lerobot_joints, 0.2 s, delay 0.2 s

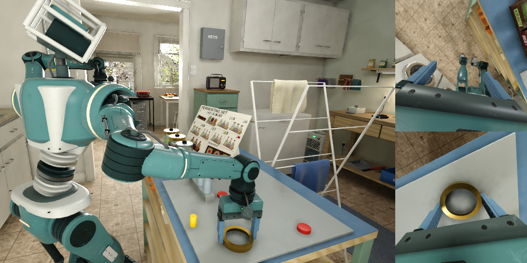R joints 96 132 -110 101 -97 76 -70, 101 -630 24, 0 1 -100, -65 76 1, 88. L joints 143 53 -121 120 -57 89 -122, 352 221 288, 0 0 -100, 0 -100 0, 110. Torso joints 422. Base. Camera -436 -784 469, 85 46 -25, 49 -87 3
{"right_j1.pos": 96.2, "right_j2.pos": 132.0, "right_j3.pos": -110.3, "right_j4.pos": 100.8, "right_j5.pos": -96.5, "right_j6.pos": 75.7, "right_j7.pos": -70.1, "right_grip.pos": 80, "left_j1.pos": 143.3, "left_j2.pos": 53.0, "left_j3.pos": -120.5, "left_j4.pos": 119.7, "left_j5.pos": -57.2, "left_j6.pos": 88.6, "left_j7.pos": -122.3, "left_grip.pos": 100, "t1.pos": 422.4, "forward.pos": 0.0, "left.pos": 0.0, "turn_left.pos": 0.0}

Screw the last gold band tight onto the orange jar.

{"right_j1.pos": 94.7, "right_j2.pos": 132.5, "right_j3.pos": -103.0, "right_j4.pos": 106.1, "right_j5.pos": -95.1, "right_j6.pos": 82.0, "right_j7.pos": -73.1, "right_grip.pos": 71, "left_j1.pos": 143.2, "left_j2.pos": 53.0, "left_j3.pos": -120.6, "left_j4.pos": 119.7, "left_j5.pos": -57.3, "left_j6.pos": 88.6, "left_j7.pos": -122.3, "left_grip.pos": 100, "t1.pos": 422.9, "forward.pos": 0.0, "left.pos": 0.0, "turn_left.pos": 0.0}
